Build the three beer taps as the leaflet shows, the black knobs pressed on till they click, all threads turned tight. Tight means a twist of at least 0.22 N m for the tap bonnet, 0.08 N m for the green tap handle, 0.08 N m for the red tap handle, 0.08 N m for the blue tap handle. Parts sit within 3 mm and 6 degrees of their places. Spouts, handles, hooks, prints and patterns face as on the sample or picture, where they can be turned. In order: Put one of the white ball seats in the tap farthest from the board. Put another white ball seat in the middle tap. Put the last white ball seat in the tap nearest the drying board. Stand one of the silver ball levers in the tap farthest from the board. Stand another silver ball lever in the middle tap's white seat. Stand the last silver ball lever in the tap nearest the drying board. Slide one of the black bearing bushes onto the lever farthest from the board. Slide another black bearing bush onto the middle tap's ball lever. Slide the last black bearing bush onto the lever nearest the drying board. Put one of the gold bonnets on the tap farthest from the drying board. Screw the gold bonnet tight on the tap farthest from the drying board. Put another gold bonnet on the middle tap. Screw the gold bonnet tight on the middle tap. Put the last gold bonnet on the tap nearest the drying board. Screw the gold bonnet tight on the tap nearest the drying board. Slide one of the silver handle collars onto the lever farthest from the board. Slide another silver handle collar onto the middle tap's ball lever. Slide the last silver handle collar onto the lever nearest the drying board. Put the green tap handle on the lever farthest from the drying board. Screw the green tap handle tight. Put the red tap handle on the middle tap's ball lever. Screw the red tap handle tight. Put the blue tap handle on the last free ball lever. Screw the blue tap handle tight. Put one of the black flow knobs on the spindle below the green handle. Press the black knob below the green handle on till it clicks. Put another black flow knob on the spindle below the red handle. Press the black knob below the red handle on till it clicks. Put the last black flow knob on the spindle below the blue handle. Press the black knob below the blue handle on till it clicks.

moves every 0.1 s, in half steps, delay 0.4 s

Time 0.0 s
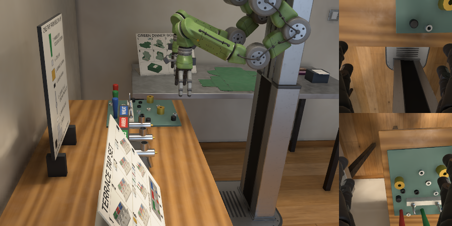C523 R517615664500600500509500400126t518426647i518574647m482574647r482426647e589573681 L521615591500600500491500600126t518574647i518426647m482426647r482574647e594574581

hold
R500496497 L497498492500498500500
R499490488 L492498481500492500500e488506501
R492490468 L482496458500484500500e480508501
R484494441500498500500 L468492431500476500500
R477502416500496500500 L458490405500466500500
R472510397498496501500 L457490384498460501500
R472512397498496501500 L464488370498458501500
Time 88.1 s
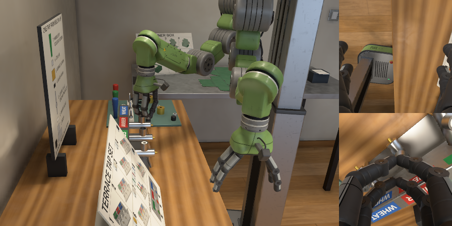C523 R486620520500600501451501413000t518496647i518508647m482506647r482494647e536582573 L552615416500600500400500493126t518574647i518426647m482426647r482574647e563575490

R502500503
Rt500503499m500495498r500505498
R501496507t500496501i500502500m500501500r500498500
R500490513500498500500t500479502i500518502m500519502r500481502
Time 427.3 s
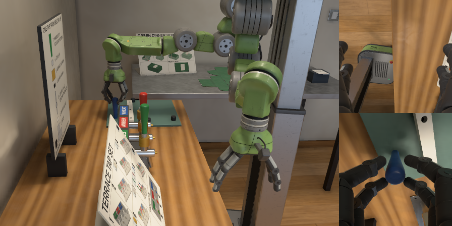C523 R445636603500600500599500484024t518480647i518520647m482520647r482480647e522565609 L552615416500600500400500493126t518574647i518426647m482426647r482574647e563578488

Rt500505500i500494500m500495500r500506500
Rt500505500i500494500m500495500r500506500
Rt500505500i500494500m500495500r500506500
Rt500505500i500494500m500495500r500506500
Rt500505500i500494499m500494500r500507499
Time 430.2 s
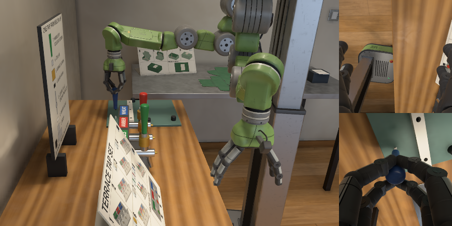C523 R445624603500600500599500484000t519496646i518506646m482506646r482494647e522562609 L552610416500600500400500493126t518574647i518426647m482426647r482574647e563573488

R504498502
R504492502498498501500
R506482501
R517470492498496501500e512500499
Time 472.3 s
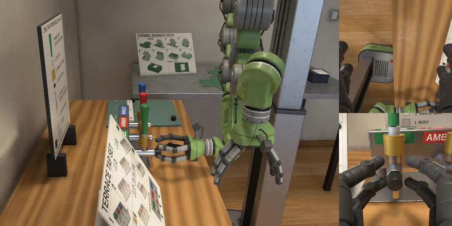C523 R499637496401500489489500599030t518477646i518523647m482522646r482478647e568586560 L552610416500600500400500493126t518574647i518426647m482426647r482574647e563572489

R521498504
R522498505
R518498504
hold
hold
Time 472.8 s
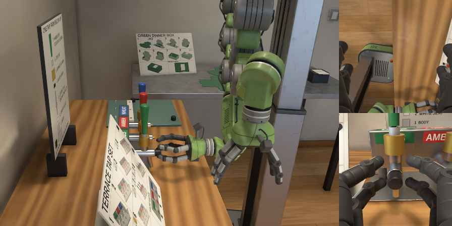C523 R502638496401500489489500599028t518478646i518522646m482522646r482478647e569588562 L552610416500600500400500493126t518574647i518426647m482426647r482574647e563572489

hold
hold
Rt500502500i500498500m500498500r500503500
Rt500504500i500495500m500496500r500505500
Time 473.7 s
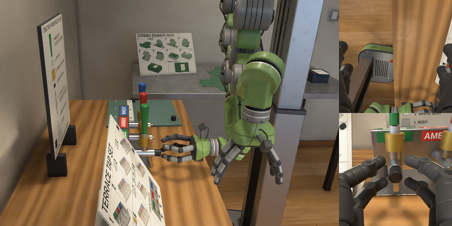C523 R504638496401500489489500599021t518481646i518518646m482520646r482481647e570588562 L552610416500600500400500493126t518574647i518426647m482426647r482574647e563572489

Rt500504500i500495500m500496500r500505500
Rt500504500i500495500m500496500r500505500
Rt500504500i500495500m500496500r500505500
Rt500504500i500495500m500496500r500505500
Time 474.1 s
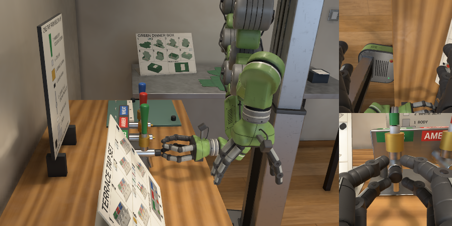C523 R504638496401500489489500599011t518486646i518513647m482515646r482487647e570588562 L552610416500600500400500493126t518574647i518426647m482426647r482574647e563572489

Rt500504500i500495500m500496500r500505500
Rt500504501m500496500
Rt500504501m500495501
R500498503t500504500m500495500
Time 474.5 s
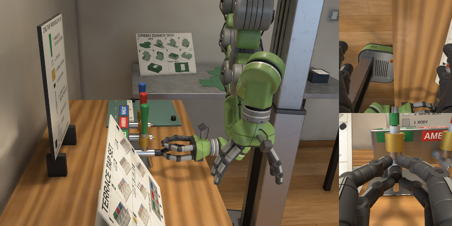C523 R504638496401500489489500599001t518490646i518508647m482511646r482492647e570588562 L552610416500600500400500493126t518574647i518426647m482426647r482574647e563572489

R494498502t500505498i500492497m500494497r500507497
R486498501t500504498i500494498m500495498r500506498e492504503
R479498499i500493497m500495498r500506498e491506505
R473498501t500505498i500493497m500494498r500506498e488504501
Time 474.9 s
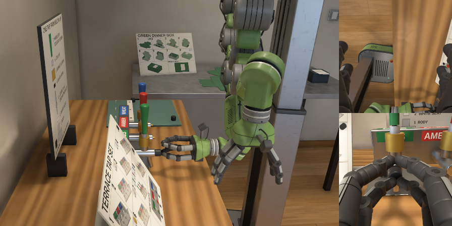C523 R504638496401500489489500599000t518493648i518507648m482508648r482494647e570588562 L552610416500600500400500493126t518574647i518426647m482426647r482574647e563572489

R467498500m500495498r500505498e486498496
R464498500r500504499
R463498501t500504498m500495499r500504499
hold
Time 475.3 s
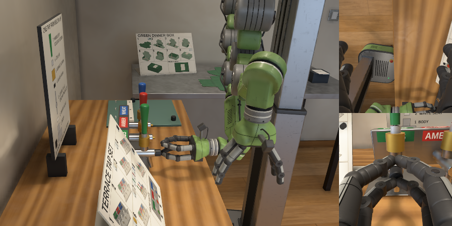C523 R503637496401500488488500599000t518494647i518506648m482507646r482496646e569589563 L553609416500600500400500493126t518574647i518426647m482426647r482574647e563573489

Rm500495500r500503500
R466498502i500494497
Rt500503498m500496500r500502500
R475498504t500498499i500500498m500501501r500496501
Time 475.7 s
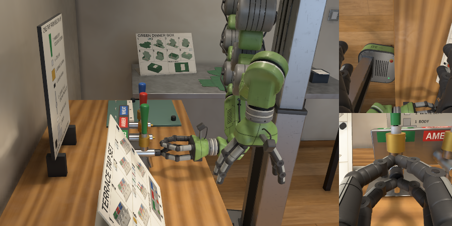C523 R503637495401501488488500599000t518494647i518506647m482508645r482496645e569589563 L553609417500600500400499493126t518574647i518426647m482426647r482574647e563573488

R487498506t500488499i500511499m500511502r500486502
R502498506t500483500i500518500m500518503r500479503
R516498510498500501500t500485500i500517500m500520503r500477503
R525498526501504494500m500516502r500480502
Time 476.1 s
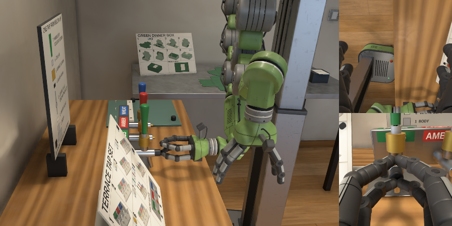C523 R503637496401501489489500599000t518492647i518506647m482508644r482495644e569589563 L553610416500600500400500493126t518574647i518426647m482426647r482574647e563573488

R529500546502508486500i500505500m500505500r500493500
R525502574502514473500r500500501e508520588
R520502599500518462500m500498500r500503500
R510504612500520454500m500498500r500503500
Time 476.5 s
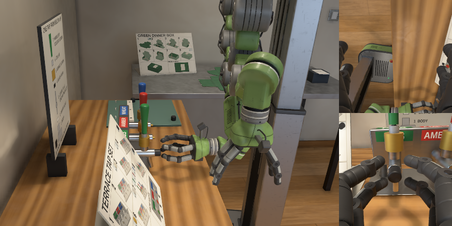C523 R505638498401503490490500600030t518476646i518522646m482525647r482475647e571590567 L551610416500600500400500493126t518574647i518426647m482426647r482574647e563573489

R503506620498524453500t500501500m500498500
R500506620497524451500i500499500
R499508621496524450500m500499500r500502500
R497508622494526451500m500499500
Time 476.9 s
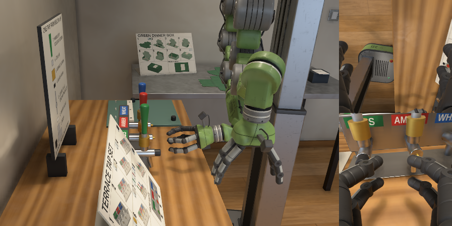C523 R510639518405530501502501600032t518476646i518524646m482525646r482474647e572594589 L552610417500600500400500493126t518574647i518426647m482426647r482574647e563572489

R495508623490526452500r500501500
R495508623487526452500
R494508625487526452500
R492510626486526453500
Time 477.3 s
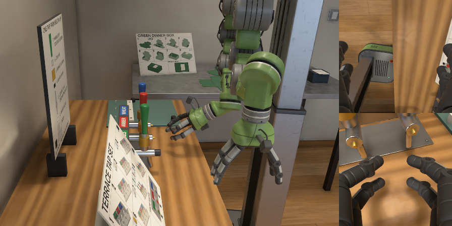C523 R510642548428567515521501598031t518477646i518523646m482524646r482476647e573591611 L552610416500600500400500493126t518574647i518426647m482426647r482574647e563572488

R494510625484526454500
R494510625482524455500
R494510622479524458500
R494510609480522462500
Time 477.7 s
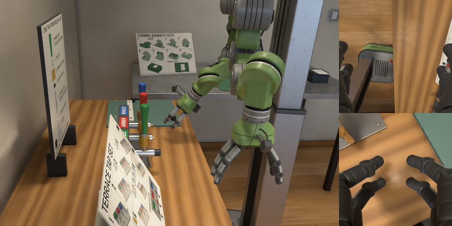C523 R510644571456588516536501593030t518477646i518523646m482524646r482476647e581586625 L552610417500600500400500493126t518574647i518426647m482426647r482574647e563572488

R493508592482518468500
R495506565488512479500
R498504542493508488500
R499504521498504494500
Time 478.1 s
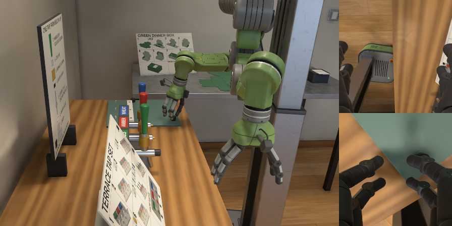C523 R510646599491600504553501585030t518477646i518523646m482524646r482476647e589583620 L552610416500600500400500493126t518574647i518426647m482426647r482574647e563572488

R501502507
hold
hold
hold
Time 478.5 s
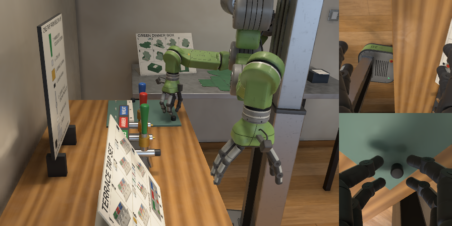C523 R509647606500600499557501582030t518477646i518523646m482524646r482476647e586582615 L552610416500600500400500493126t518574647i518426647m482426647r482574647e563572488

hold
hold
R501502502
hold
hold
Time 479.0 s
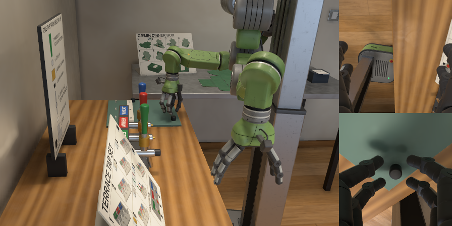C523 R510647606500600499557501582030t518477646i518523646m482524646r482476647e586582615 L552610416500600500400500493126t518574647i518426647m482426647r482574647e563572488

hold
R501508502
R500518503
R498524501
R500526500500500500500
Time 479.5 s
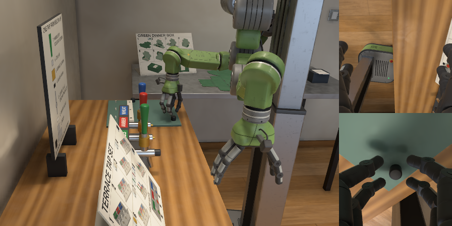C523 R510648606500600500557500582030t518477646i518523646m482524646r482476647e586582615 L552610416500600500400500493126t518574647i518426647m482426647r482574647e563572488

R501524502
R501518502
R501508502
R501502502
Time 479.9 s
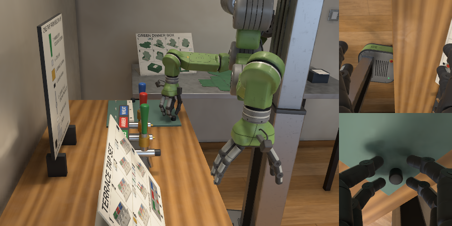C523 R509652606500600500557500582030t518477646i518523646m482524646r482476647e586584615 L552610416500600500400500493126t518574647i518426647m482426647r482574647e563572488

hold
hold
hold
hold
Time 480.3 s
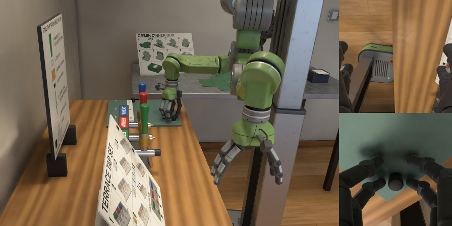C523 R509655606500600500557500582030t518477646i518523646m482524646r482476647e585585615 L552610416500600500400500493126t518574647i518426647m482426647r482574647e563572488

hold
R501498502
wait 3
Rt500504500i500495500m500495500r500505500
hold
Rt500504500r500505500
Rt500504500i500495500m500495500r500505500
Rt500504500i500495500m500495500r500505500
Rt500504500m500501500r500501500
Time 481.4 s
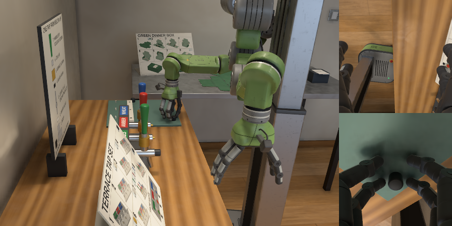C523 R509655606500600500557500582027t518478646i518521646m482522646r482478647e586585615 L552610416500600500400500493126t518574647i518426647m482426647r482574647e563572488

Rt500504500i500495500m500501499
Rt500504500i500495500m500501499r500500499
Rt500504500i500495500
Rt500504500i500495500
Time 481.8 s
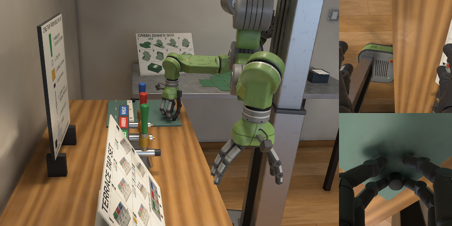C523 R509655606500600500557500582015t518484646i518515646m482519647r482482647e586585615 L552610416500600500400500493126t518574647i518426647m482426647r482574647e563572488

Rt500504500i500495500m500501500
Rt500504500i500495500
Rt500504500i500495500
Rt500504500i500497500
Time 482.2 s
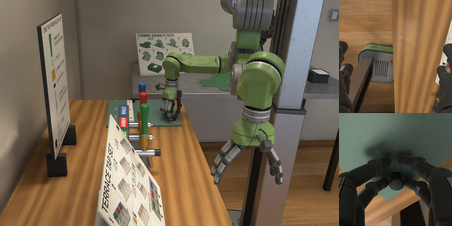C523 R510655606500600500557500582005t518489646i518510647m482520646r482481647e586585615 L552610416500600500400500493126t518574647i518426647m482426647r482574647e563572488

Rt500501500i500497499m500498500r500503500
Rt500503499i500494497m500494499r500506499
Rt500503500i500498499m500496500r500504500
Rt500502499i500496498m500498499r500502499
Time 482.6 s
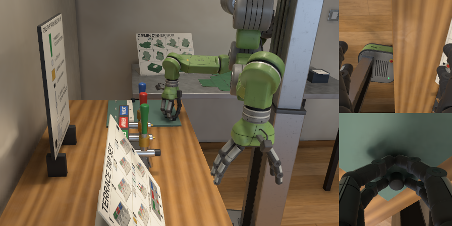C523 R509655606500600500557500582000t518493647i518506647m482521646r482481646e586585615 L552610416500600500400500493126t518574647i518426647m482426647r482574647e563572488

Rt500504498i500494497m500496498r500504498
Ri500493497m500496498
Rm500496499
R501496502r500504499
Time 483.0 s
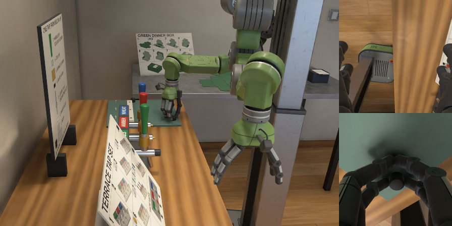C523 R510655606500600500557500582000t518493647i518506647m482520646r482483646e586585615 L552610416500600500400500493126t518574647i518426647m482426647r482574647e563572488

R501488502e500504500
R501476502
R501468502
R500468500i500494498
R498478501
Rt500503499i500495498
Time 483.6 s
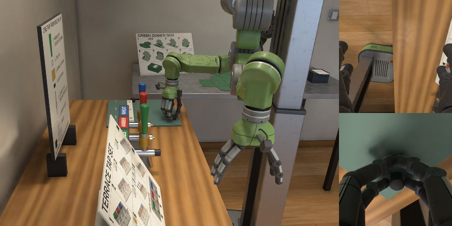C523 R510653606500600500557500582000t518493647i518506647m482520646r482483646e586585615 L552610416500600500400500493126t518574647i518426647m482426647r482574647e563573488

R501498502
Re497520500
Rt500503498
hold
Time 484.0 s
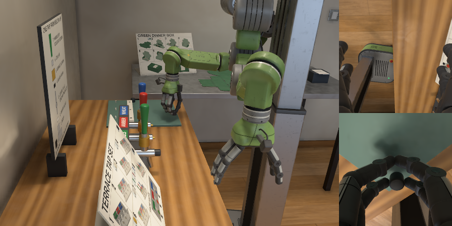C523 R509647606500600500557500582000t518493647i518506647m482520646r482483646e586584615 L552610416500600500400500493126t518574647i518426647m482426647r482574647e563573488

hold
R499494493502498503500
R499486480506494511500t500502499
R501484453513488523500
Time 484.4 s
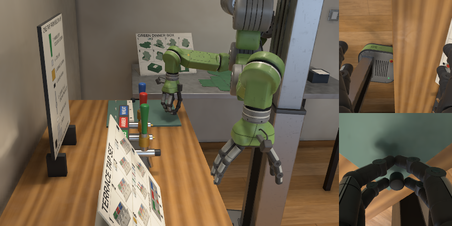C523 R510647606500600500557500582000t518493647i518505647m482520646r482483646e586585615 L552610416500600500400500493126t518574647i518426647m482426647r482574647e563573488

R502486425522482534500i500496498
R500486403526476546500
R500488390526472556500
R500490380523470561500
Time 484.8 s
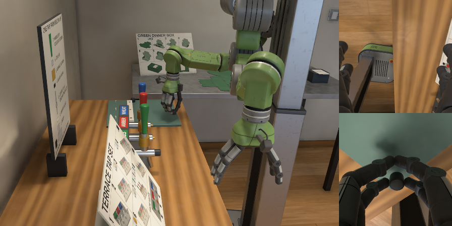C523 R509645602494600503555500584000t518492646i518505647m482520646r482483646e589585618 L552610416500600500400500493126t518574647i518426647m482426647r482574647e563573488

R498492374521468565500
R498492372518466568500
R497494370515466570500
R498496372510466571500
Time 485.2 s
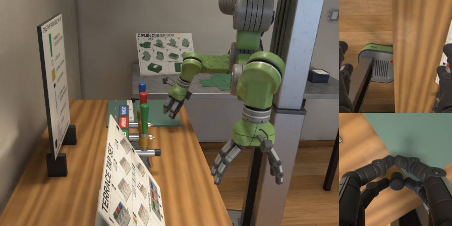C523 R508642577451585519535499594000t518492646i518505646m482520646r482483646e583589628 L552610417500600500400500493126t518574647i518426647m482426647r482574647e563573488

R498496374505466570500
R498496387502470564500
R496498404501474556500
R495498430498478540500
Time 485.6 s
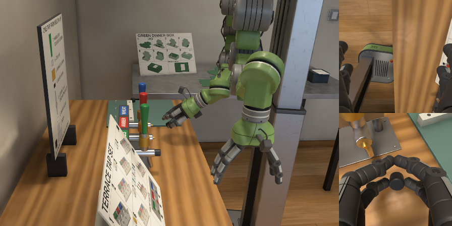C523 R506640552415552513515500599000t518492646i518505646m482520646r482483646e574596617 L552610416500600500400500493126t518574647i518426647m482426647r482574647e563573488

R497500457497486525500
R496500482499494511500
R498500497500496503500
Re501516507
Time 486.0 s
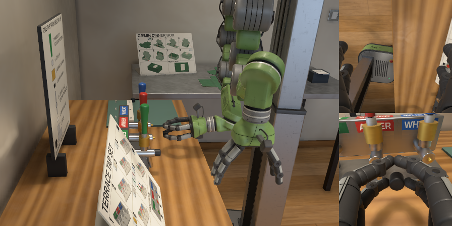C523 R505637528401508494494500600000t518492646i518505646m482520646r482483646e572601601 L552610416500600500400500493126t518574647i518426647m482426647r482574647e563573489

R500500503500500500500
hold
hold
hold
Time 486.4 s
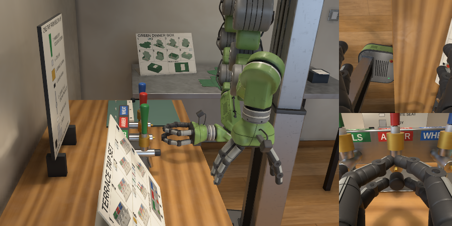C523 R505637523401500488488500599000t518492646i518505646m482520646r482483646e572602599 L552610416500600500400500493126t518574647i518426647m482426647r482574647e563573489

R491500502e496484488
R483500501e493484485
R478500497e493492488
R476500496i500497498e493502491
